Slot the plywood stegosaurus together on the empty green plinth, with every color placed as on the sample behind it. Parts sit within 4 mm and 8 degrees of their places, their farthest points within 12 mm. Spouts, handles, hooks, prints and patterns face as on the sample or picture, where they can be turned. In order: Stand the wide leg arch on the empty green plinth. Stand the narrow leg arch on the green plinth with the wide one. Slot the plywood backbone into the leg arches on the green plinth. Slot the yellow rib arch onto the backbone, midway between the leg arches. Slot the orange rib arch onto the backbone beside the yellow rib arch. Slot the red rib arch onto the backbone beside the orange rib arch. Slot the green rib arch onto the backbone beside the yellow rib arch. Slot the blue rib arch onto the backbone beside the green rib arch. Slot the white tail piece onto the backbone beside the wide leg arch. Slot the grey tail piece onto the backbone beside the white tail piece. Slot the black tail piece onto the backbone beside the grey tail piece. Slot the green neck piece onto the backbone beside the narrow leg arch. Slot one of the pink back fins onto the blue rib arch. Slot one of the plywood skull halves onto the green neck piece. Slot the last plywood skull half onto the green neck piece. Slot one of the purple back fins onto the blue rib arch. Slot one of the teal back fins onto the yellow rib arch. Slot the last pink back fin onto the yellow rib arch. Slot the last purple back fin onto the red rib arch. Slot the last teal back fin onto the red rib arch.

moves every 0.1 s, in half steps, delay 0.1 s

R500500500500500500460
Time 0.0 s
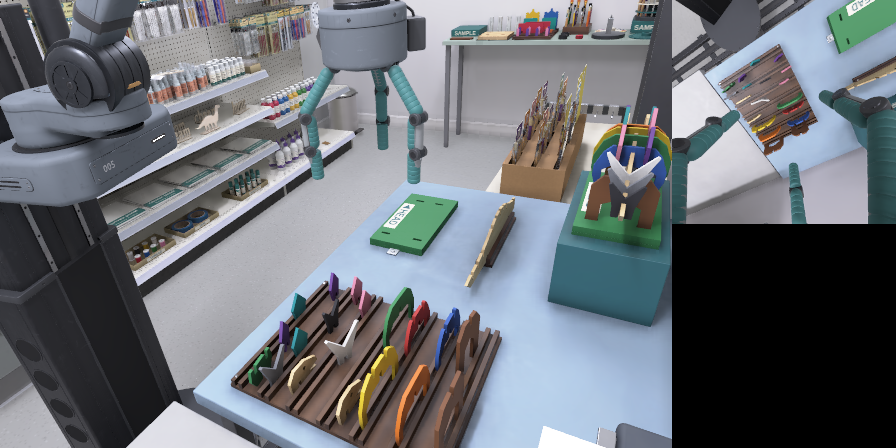C530 R506564393499600500530500595128e453469407

R501502497500498500460
R502506493500494500460
R505512485500488500460
R508518476500482500460
R511526466500476500460
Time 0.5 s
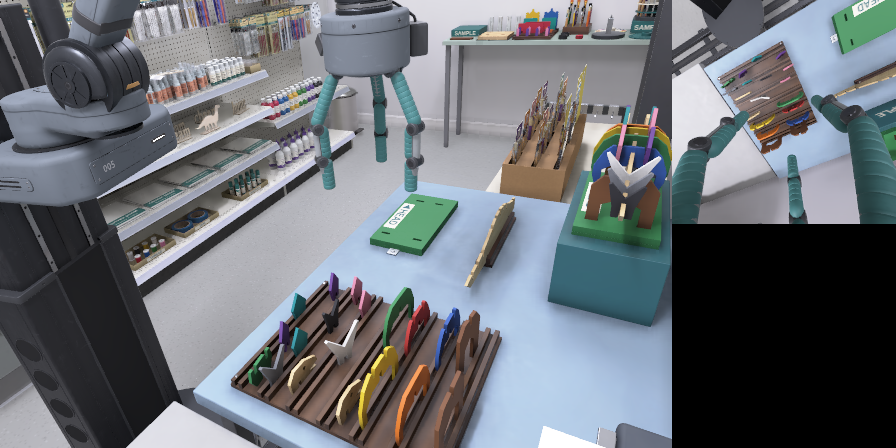C530 R507566390499600500522500598097e455470405

R515534456499470498460
R516538451499464498460
R516536451499464498460
R515536454499464498460
R514536452497464499467
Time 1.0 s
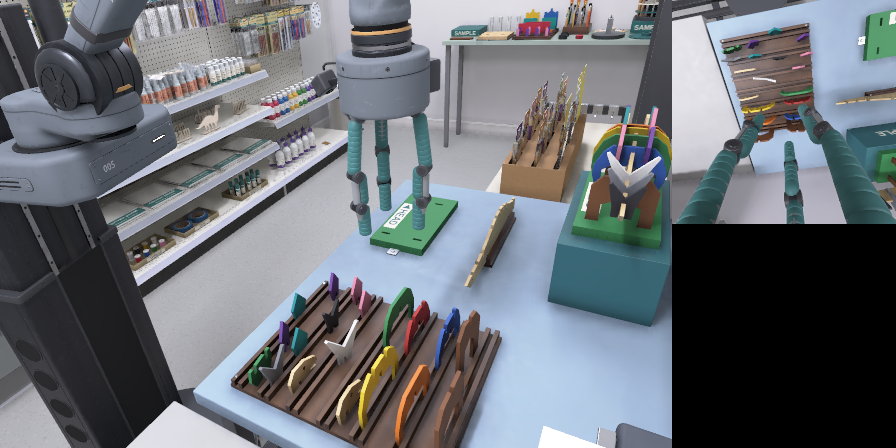C530 R511576377500600500489500599052e461478396

R516538451497464499500
R516538451499466498500
R516536451499466498500
R516536451499464498500
R516536451497464499500
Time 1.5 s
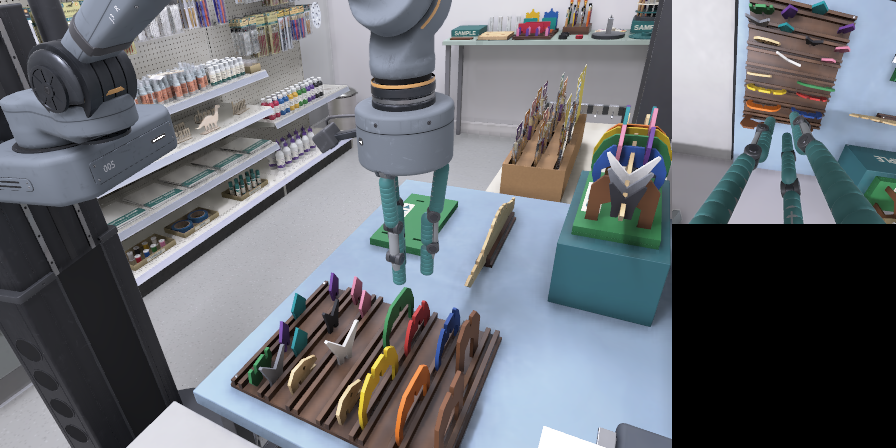C530 R515587364500600500456500590028e466489387

R516538453497464499500
R516538453497464499500
R516536451497464499500
R516536451499464498500
R516536451499464496500
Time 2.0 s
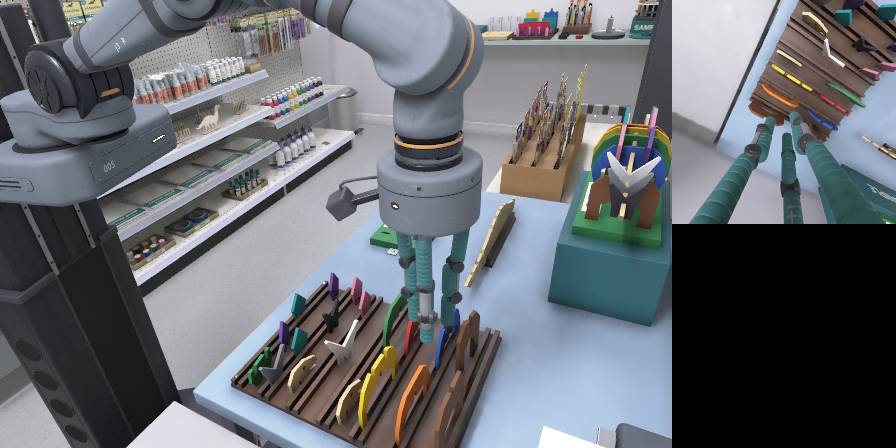C530 R519597351501600499428501569028e470504379

R513534456497468497500
R512528463497474499500
R510520475498482501500
R507514485499488498500
R505508492499492498500
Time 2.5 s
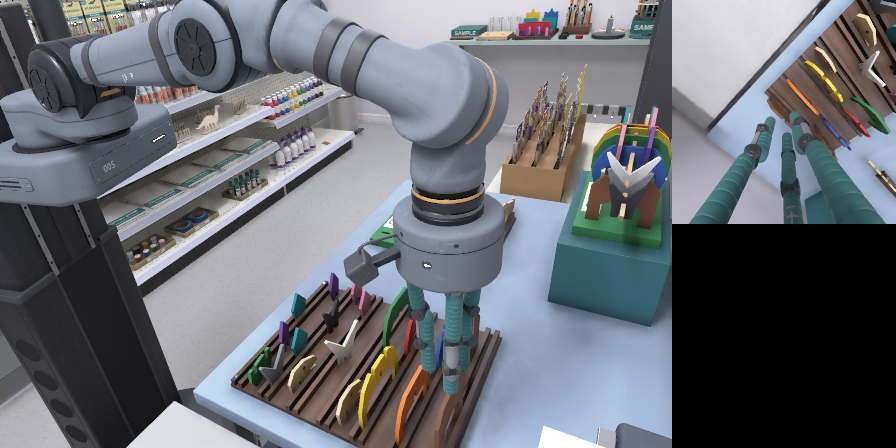C530 R522604342502600499414502551028e472518374

hold
hold
hold
hold
R500510500500502500500
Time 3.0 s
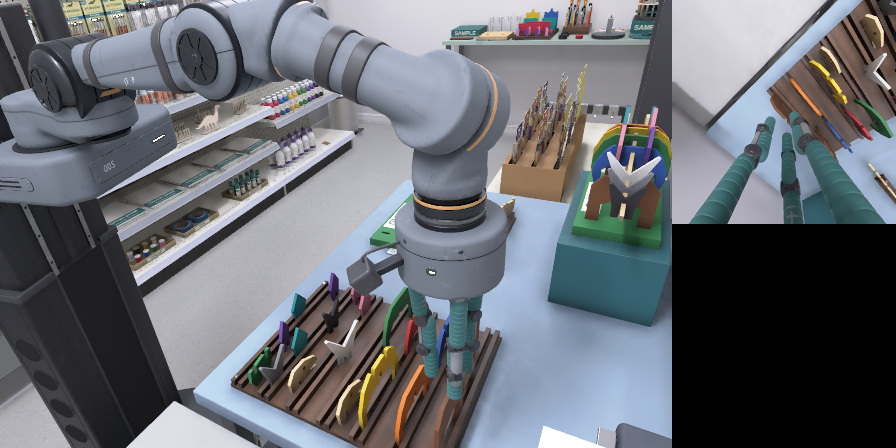C530 R522605342502600499413502550028e472519374

R500518500
R502520499500502500500
R502520499
R500520500500502500500
R501518497
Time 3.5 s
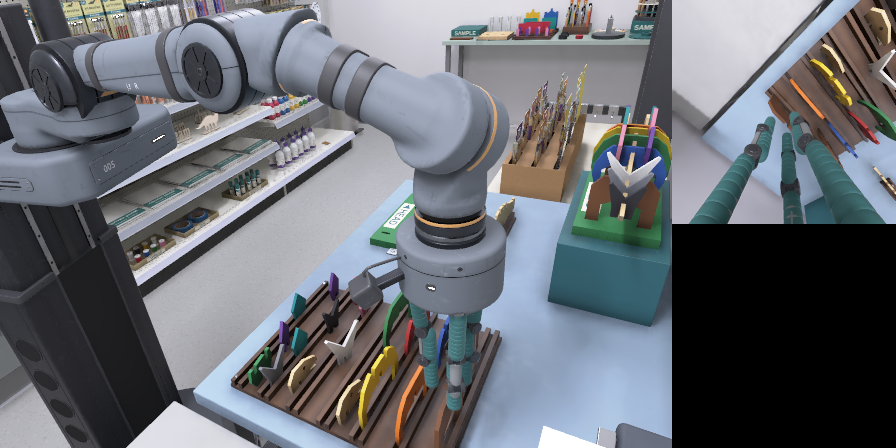C530 R522610342502600499414502552028e473523374

R501520497
R500522500
R501516502
R501510502
R502504499
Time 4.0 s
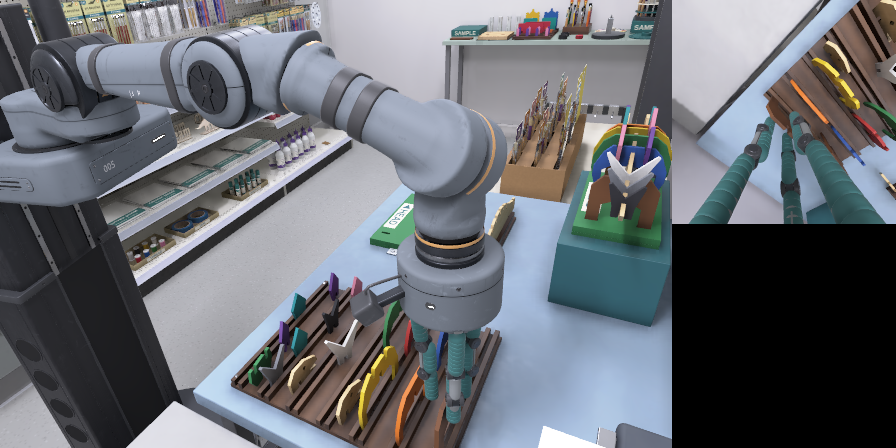C530 R522615342502600499415502552028e473526374

hold
hold
R500500500500500500472
hold
hold
hold
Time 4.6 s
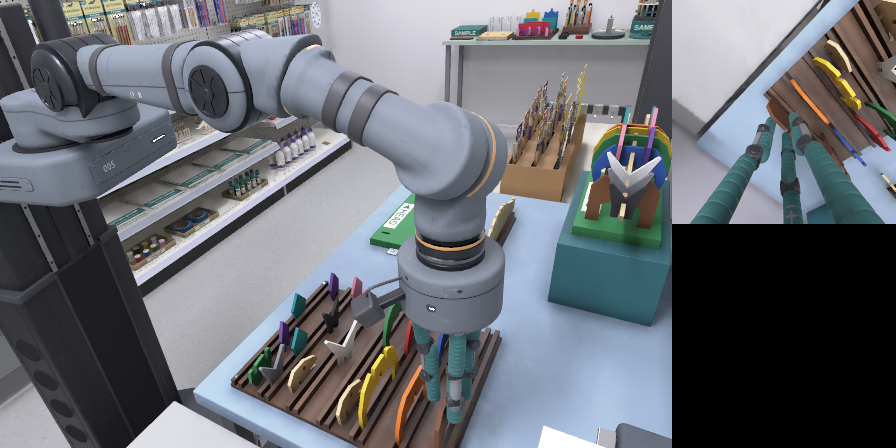C530 R522615342502600499415502552018e473527374

hold
hold
hold
hold
R500490500
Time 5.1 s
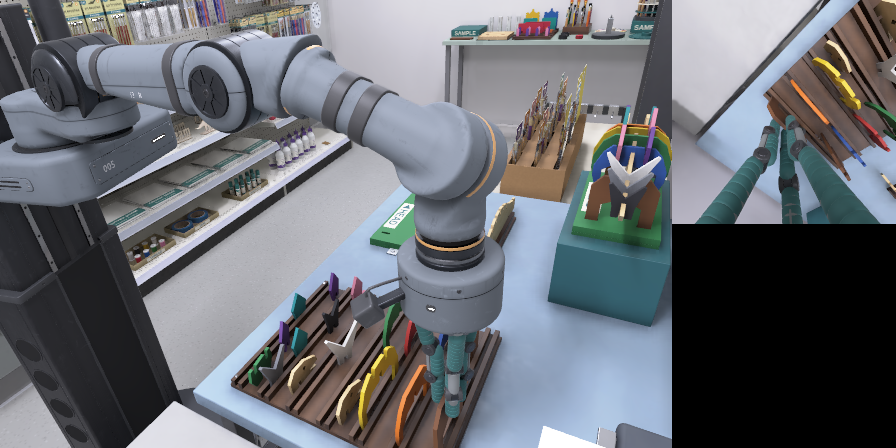C530 R522615342502600499415502552011e473527374

R500478500
R500460500
R501444504
R499428526500510500500
R496420551500520500500
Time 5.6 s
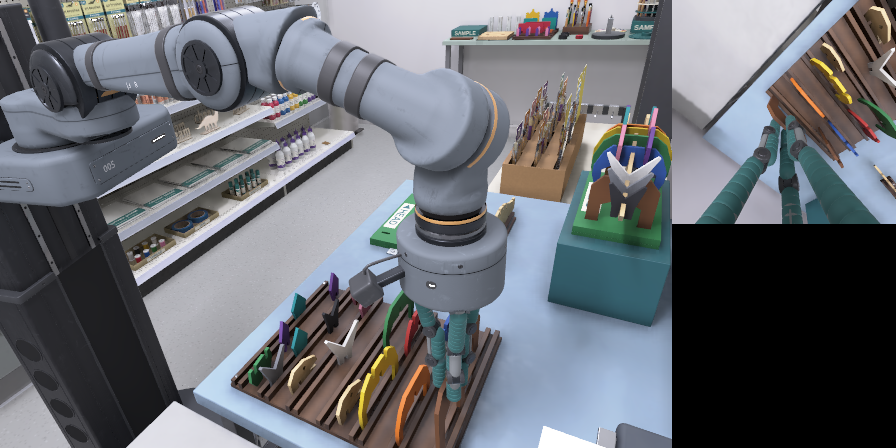C530 R523605342502600498415503553011e472514375

R495422566501524502500
R497432572503526501500
R498456580503528503500
R497478587503532503500
R497494593503534501500
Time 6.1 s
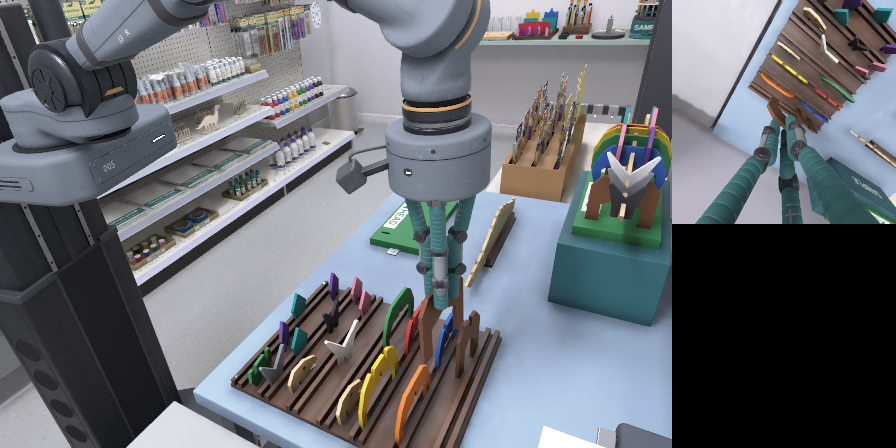C530 R522587362502600498431502572011e470493388

R499504592502534499500
R498508591503534501500
R498508591503534501500
R498510591503534501500
R498510591503534501500
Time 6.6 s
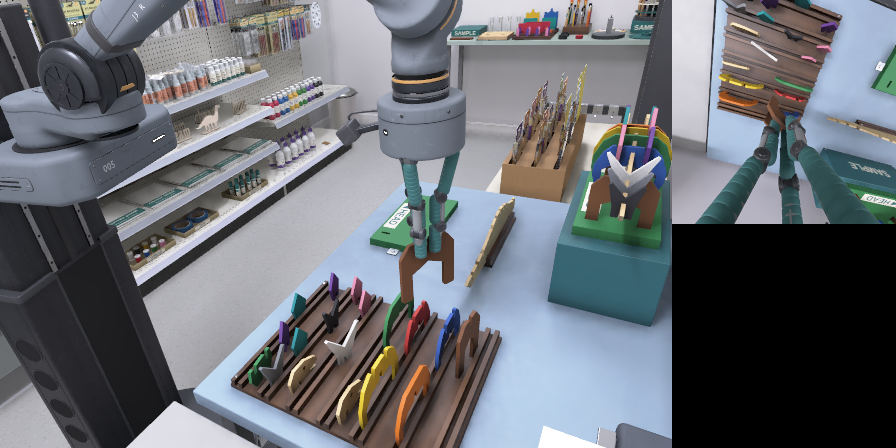C530 R522588387501600499458502591011e471486403

R498510591502534499500e503492546
R498512591502534499500
R497514589503534501500
R498518591503534501500
R499520592503534501500
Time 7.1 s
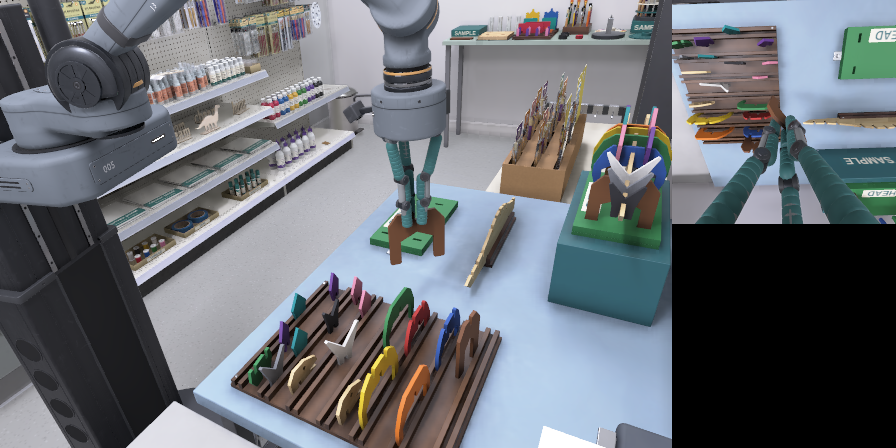C530 R521592412501600500490500599011e473484417

R499520592502534499500
R498518591502534499500
R497518589503534501500
R498520591503534501500
R498520591500534500500
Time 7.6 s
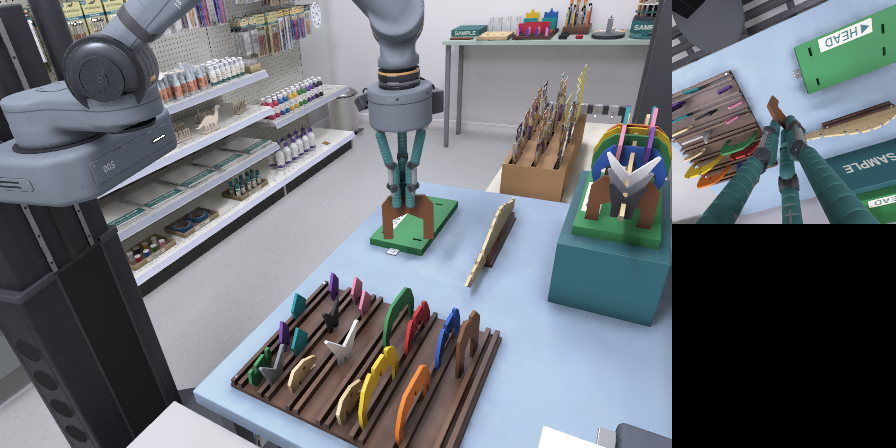C530 R521597437500600500522500597011e476486433

R498520591500534500500
R499520588502532499500
R500528568502526499500
R500536545502518499500
R500534522502510499500
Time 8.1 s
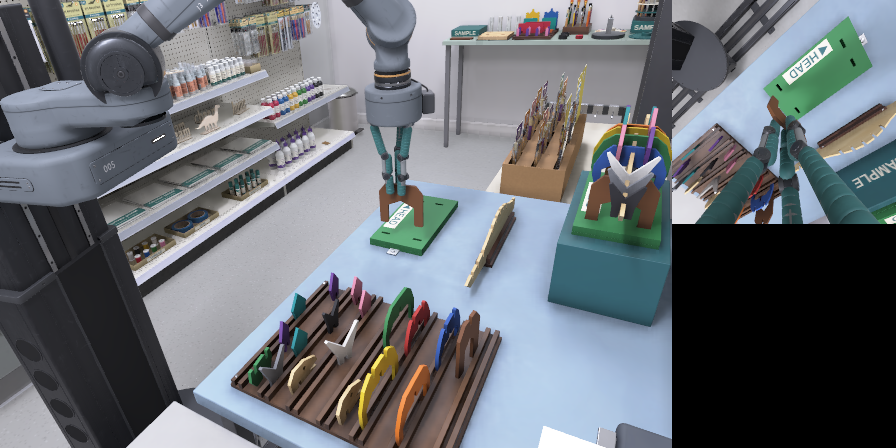C530 R521604459500600500549500587011e479492448

R499524509
R499512503
hold
hold
hold
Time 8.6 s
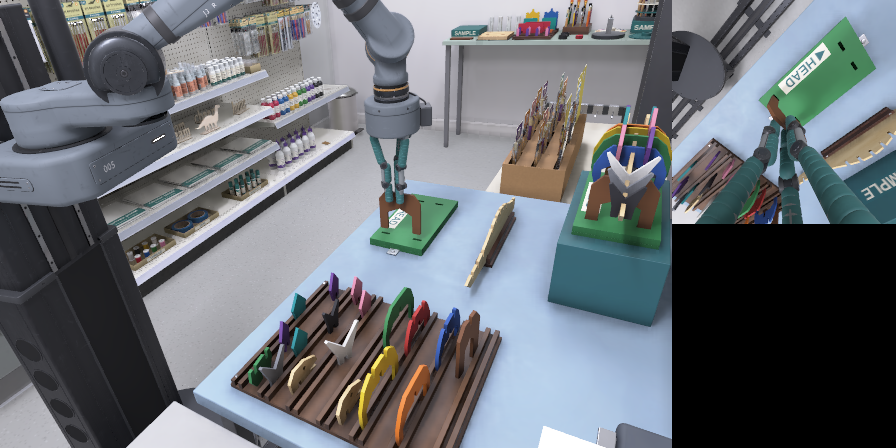C530 R521609461500600501551499586011e480494448

R502504499
R502510499
R502514499498500501500
R499514498
R499512498
R500510500
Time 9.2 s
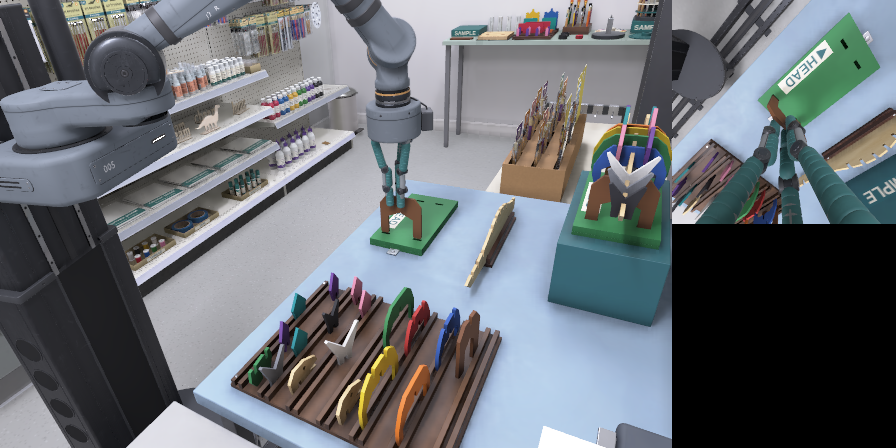C530 R521612461500600500551500586011e481496449

R500508500
R500512500
hold
hold
R500508500
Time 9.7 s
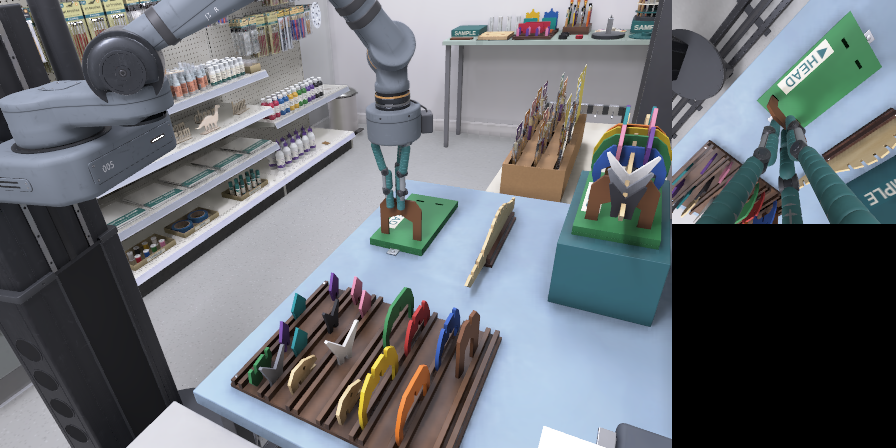C530 R521612461500600500551500586011e481496449

R498502501
R498498501
R500494500
R500494500
R500496500
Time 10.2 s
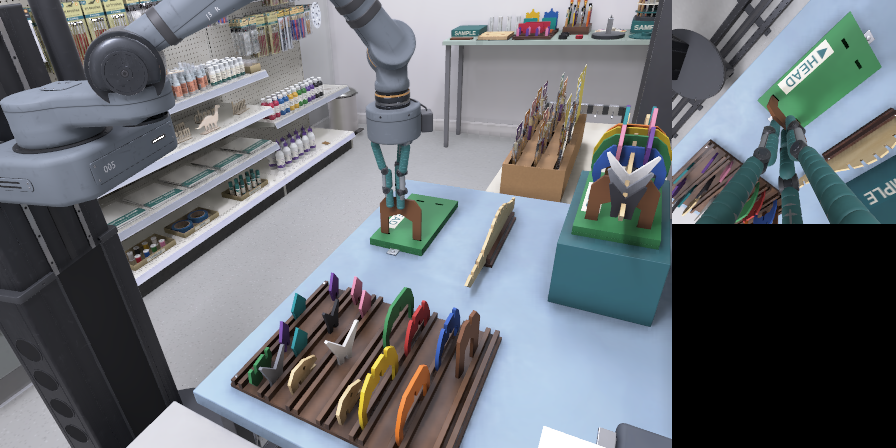C530 R521612461500600500551500586011e481496449

hold
hold
R500502500
R500504500
R500506500
R500508500
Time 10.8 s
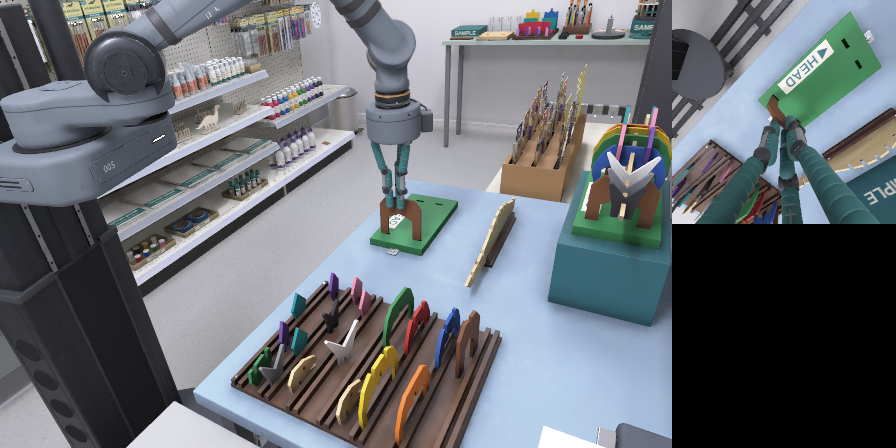C530 R521612461500600500551500586011e481496449

R500508500
R500510500
R500512500
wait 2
R500506500
R500502500
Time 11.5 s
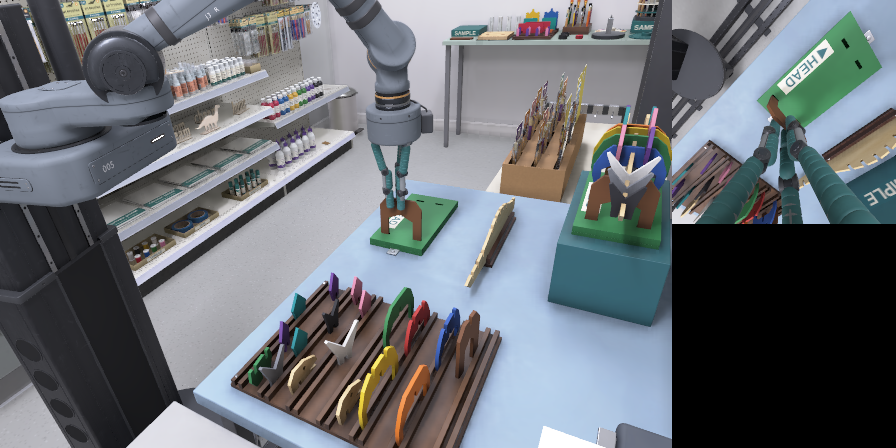C530 R521612461500600500551500586011e481496449

R500498500
R500494500
hold
R498496501
hold
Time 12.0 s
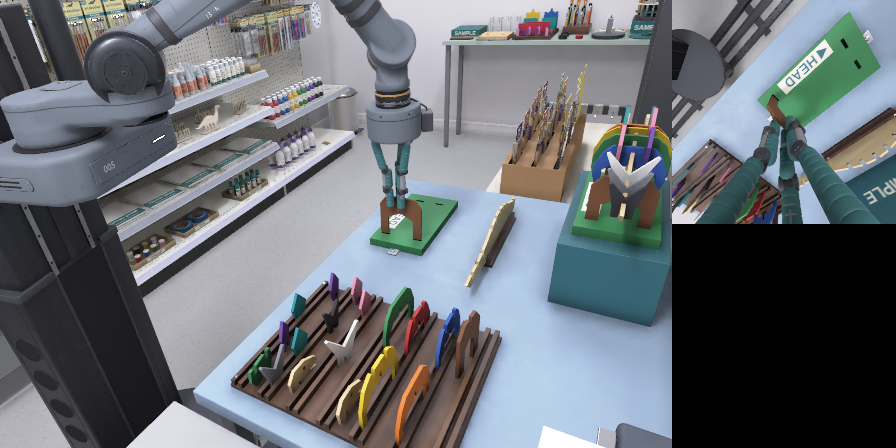C530 R521612461500600500551500586011e481496449

R500500500
hold
R501502497
R501504497
R500506500
R500508500
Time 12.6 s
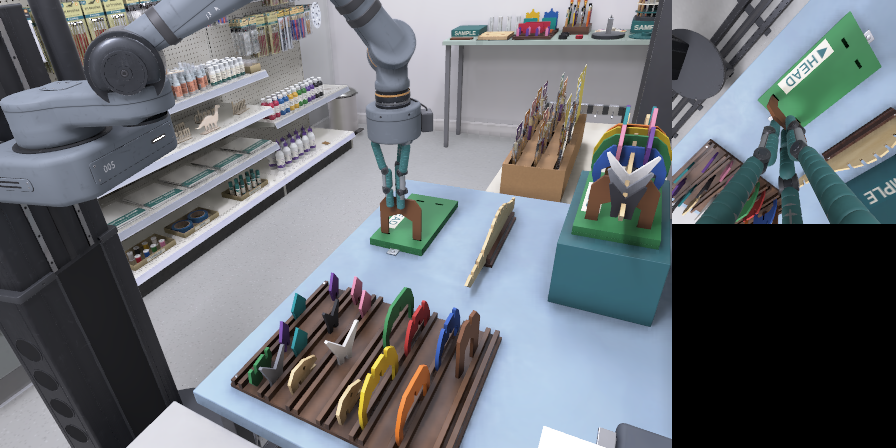C530 R521612461500600500551500586011e481496449

R500508500499500498500
R500510500
hold
R500512500
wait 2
R500514500
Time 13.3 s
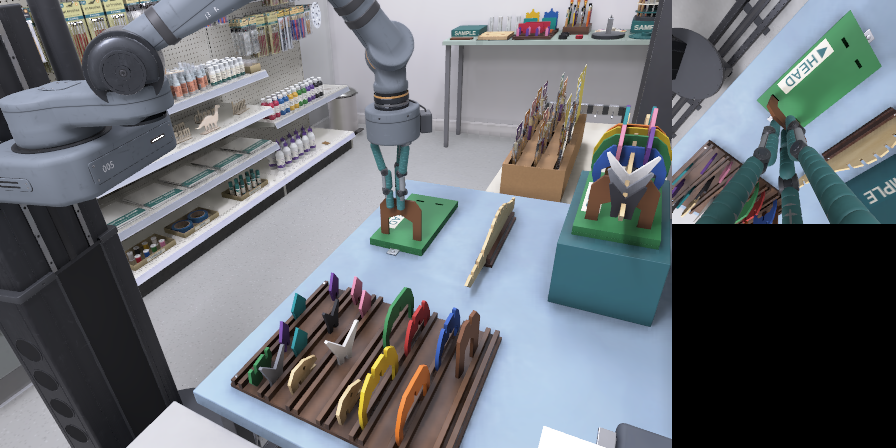C530 R521612461501600500551500586011e481496449

R500518500
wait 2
R500514500
R500510500
R500506500
R500502500
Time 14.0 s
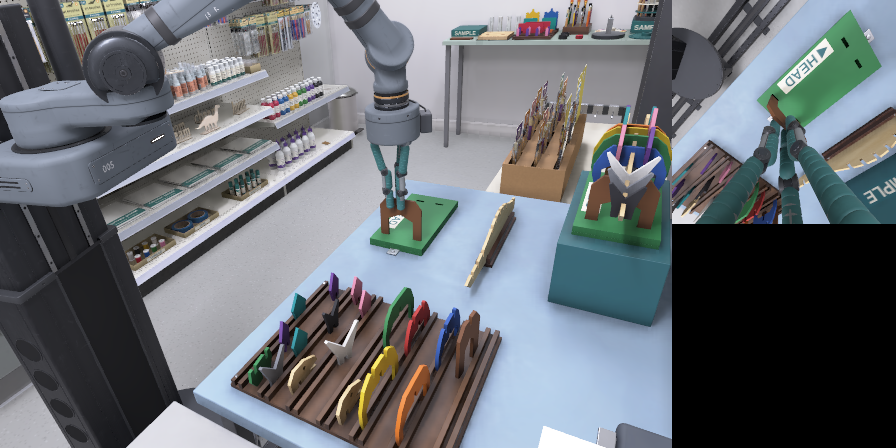C530 R521612461501600500551500586011e481496449

R500498500
R500494500
hold
hold
R500500500
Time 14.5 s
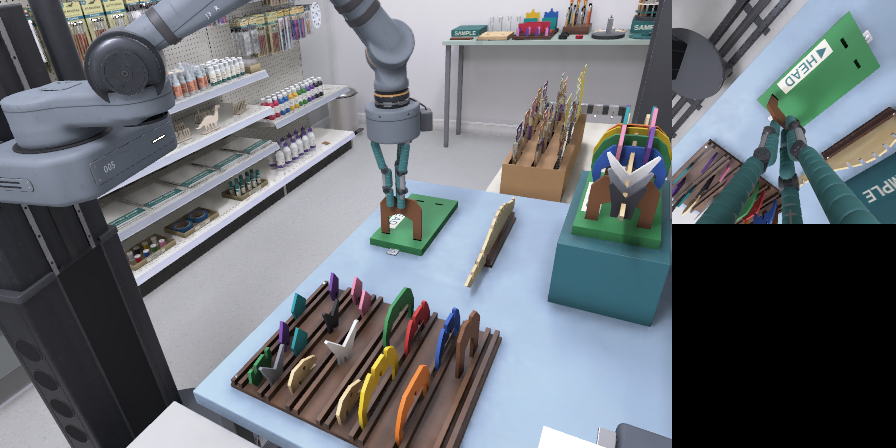C530 R521612461501600500551500586011e481495449

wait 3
R499502503
R499506503
R501510502
R502510499
R500508500
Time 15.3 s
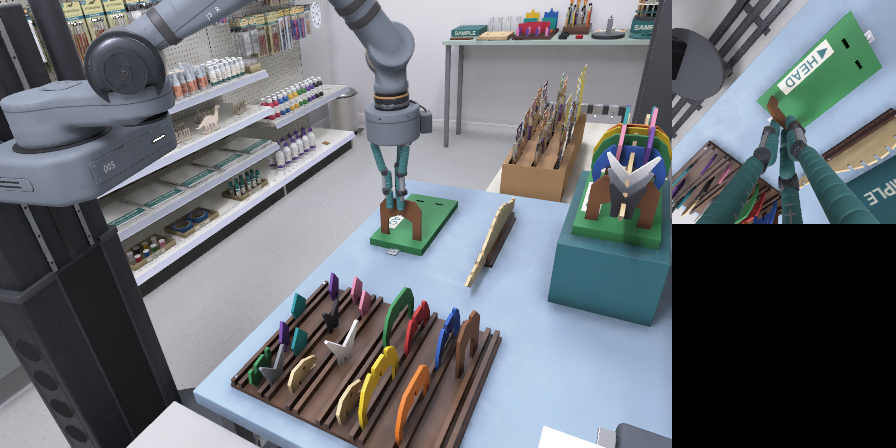C530 R521613461501600500551500586011e481496450

hold
hold
R500502500
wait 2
R500506500
R500510500
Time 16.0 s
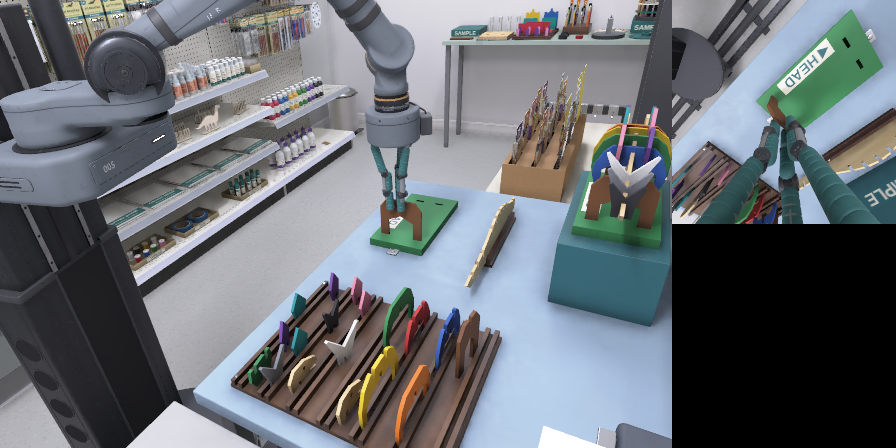C530 R521614461501600500551500586011e482497450

R500512500
R499512498
R499508498
hold
R500508500500500500500
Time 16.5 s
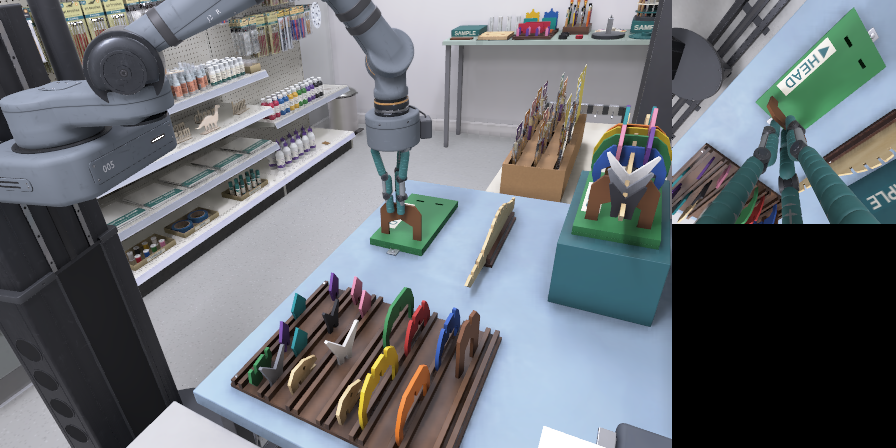C530 R521615461501600500551499586011e482498450

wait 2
R502504499
R500500500500500500510
R500498500500500500507
R502498499
hold
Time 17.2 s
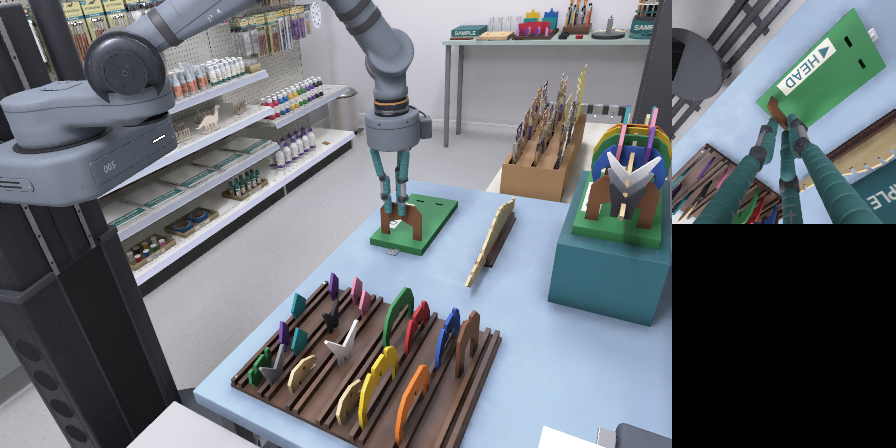C530 R521615461501600500552499586018e482497449

R500496500
R500472500
R499446498
R497434499
R497438499
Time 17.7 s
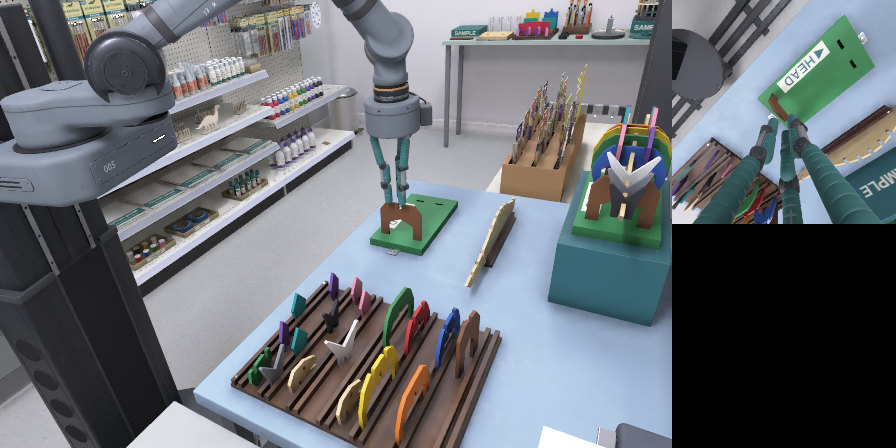C530 R521605461502600500551499586018e478491448

R500464500
hold
hold
hold
B500501500
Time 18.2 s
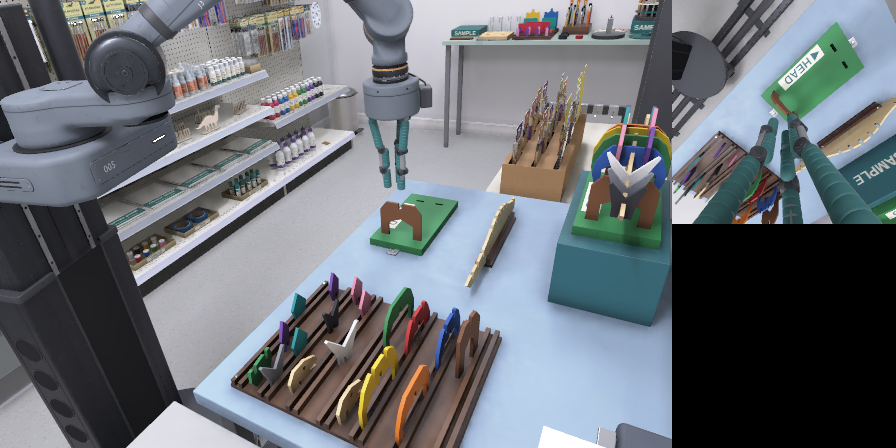C530 R521601461501600500551499586018e477488448

B502508500
B505520500
B508534500
R503502507 B511545500
B513553500
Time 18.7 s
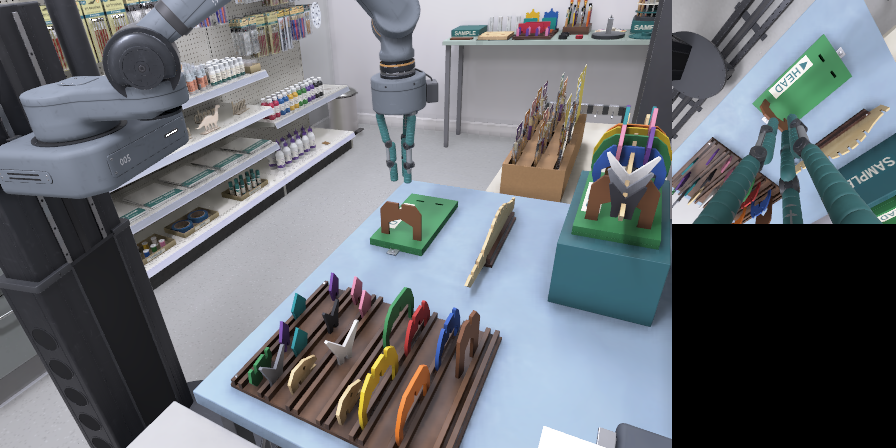C530 R528600472501600500552499586018e484488460

B513557500
B513556500
B513551500
B511543500
B507532500
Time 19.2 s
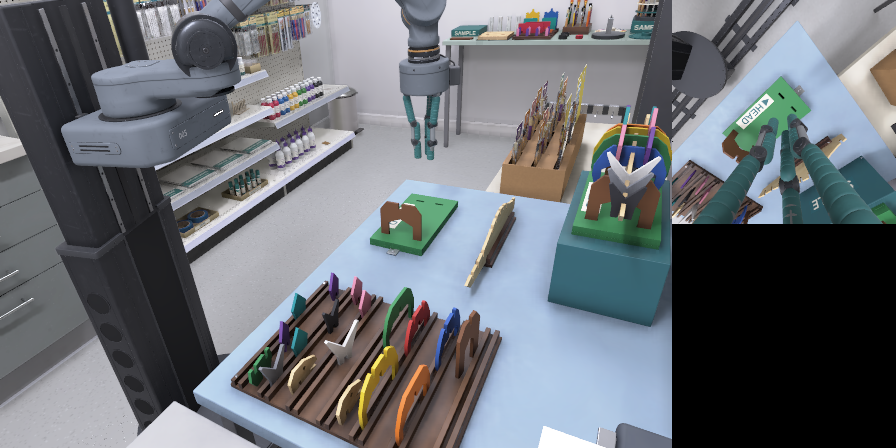C530 R544601499501600500551500586018e499488485

B504518500
hold
hold
hold
hold
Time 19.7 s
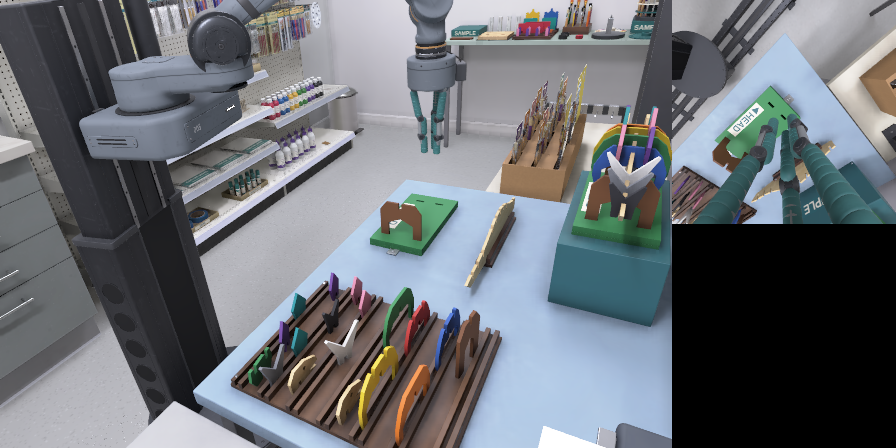C530 R546600502501600500552499586018e502488489

hold
hold
hold
R498500488500496500510
R497500475500492500500
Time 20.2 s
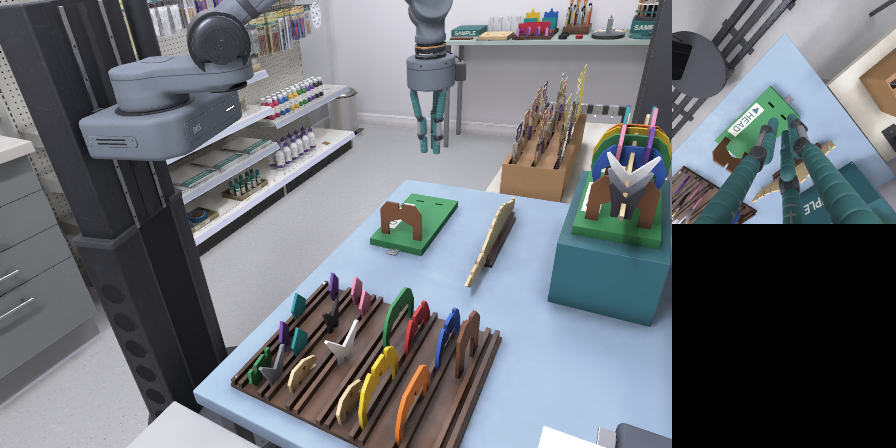C530 R546600502501600500551499586018e502488489

R498502456500486500500
R497502435500480500500
R494502412500474500500
R492502396498468501500
R490504388498466501500
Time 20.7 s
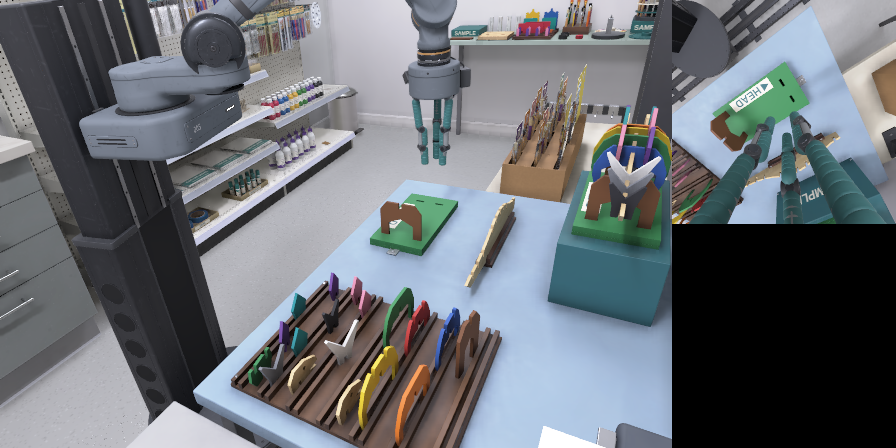C530 R544601482501600500531500595028e501486475

R492504388500464500500
R492502388501464502500
R492502388498466501500
R492504390498466501500
R490504390498464501500
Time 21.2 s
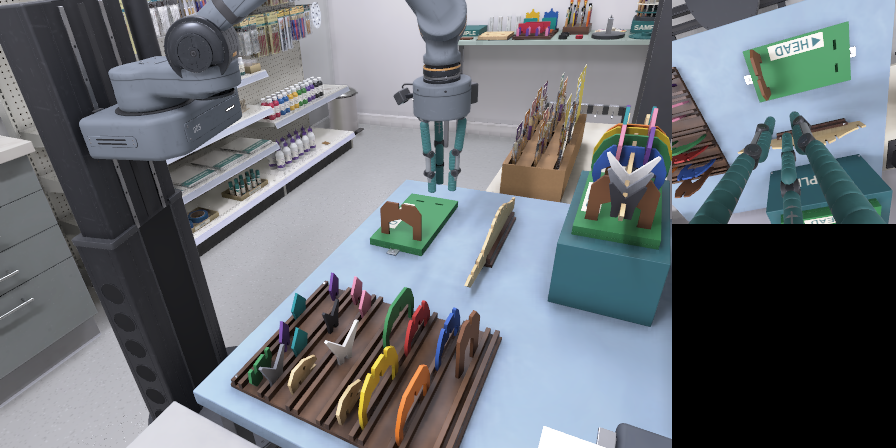C530 R542602451500600501498499600028e499487454

R492504388498464501500
R492504388498466501500
R492502390500466500500
R490502390500464500500
R492502390498464501500
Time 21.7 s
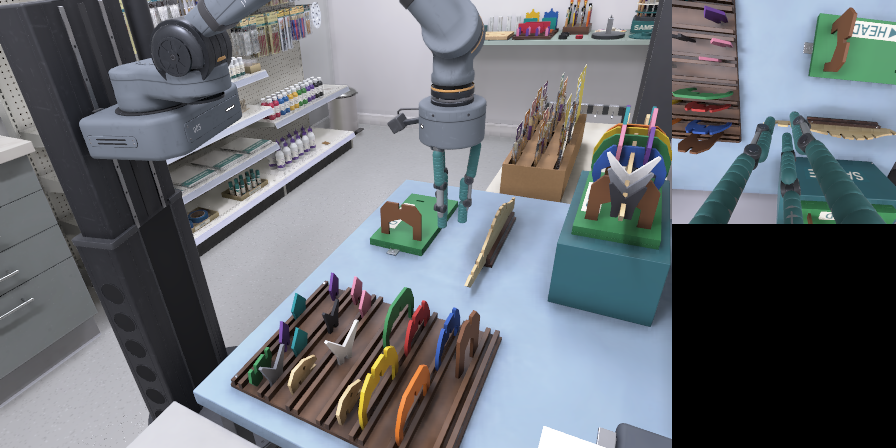C530 R539603420500600501464499593028e495492434

R492504388498464501500
R492504390498464501500
R492504390499466498500
R492504390499466498500
R490502390498466501500
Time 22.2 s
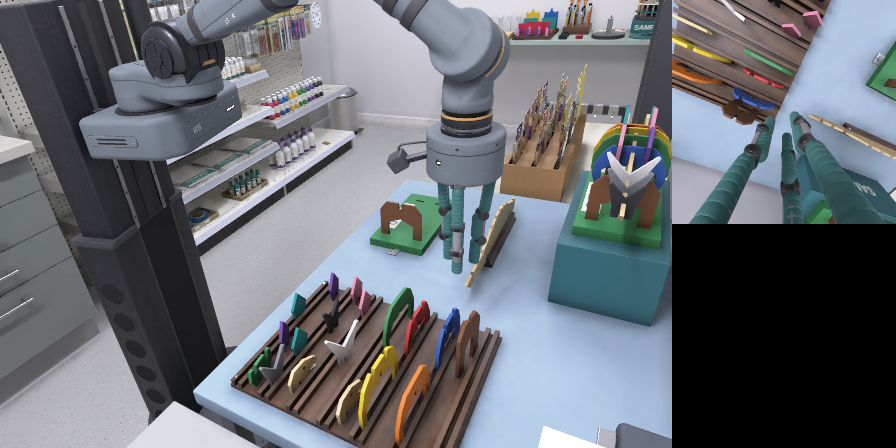C530 R536604389499600501436499577028e492503416

R494504406498470501500
R498506426497476499500
R500506451497482499500
R501504470497490499500
R501502485
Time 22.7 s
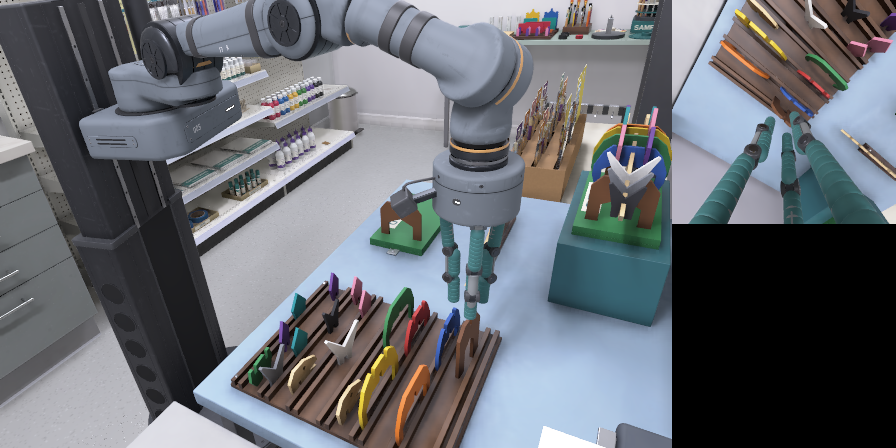C530 R535605371499600500422499562028e491518407

R500500496500498500500
hold
hold
R502508499
R502516499
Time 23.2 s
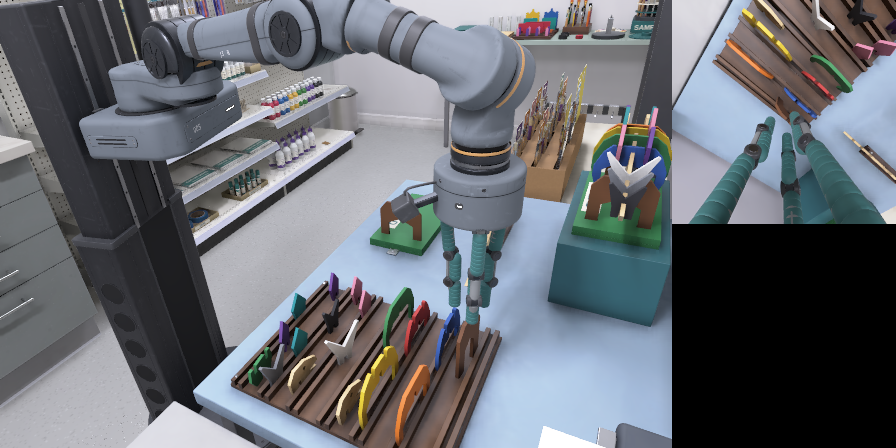C530 R535606371499600501421499561028e491520407

R500520500
R501520502
R500520500
R502520499
R500520500
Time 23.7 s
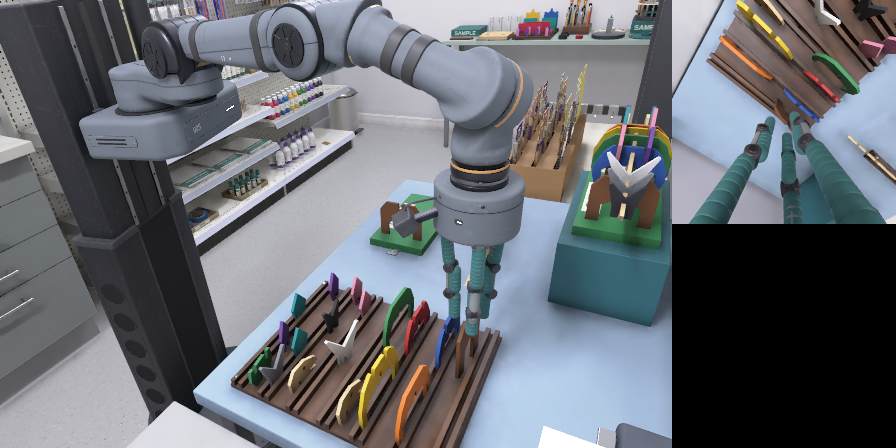C530 R535611371499600501421499561028e491524407

R500520500
R500516500
R502510499
hold
hold
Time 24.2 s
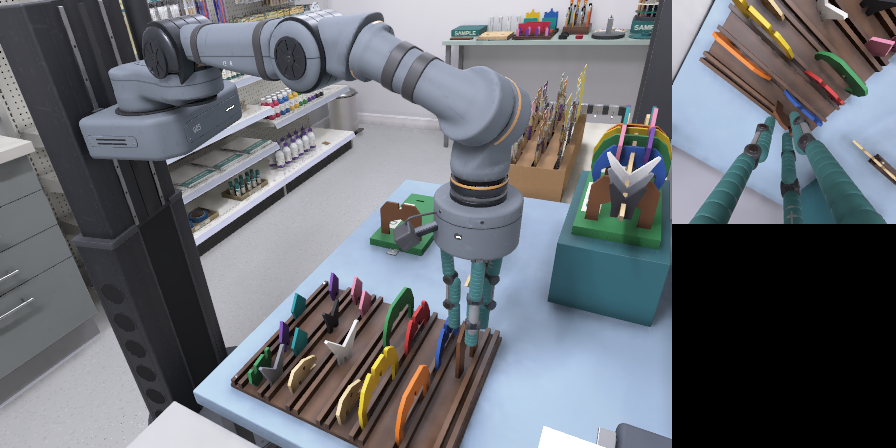C530 R535615371499600501421499561028e491527407

R500500500500500500472
hold
hold
hold
hold
